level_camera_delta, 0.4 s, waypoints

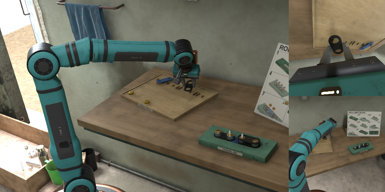R 77 861 1701, 8 89 45, -95 -7 30, 35. Camera 1809, -7 46 88, 99 14 0

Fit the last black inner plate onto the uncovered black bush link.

R522485410495556500490
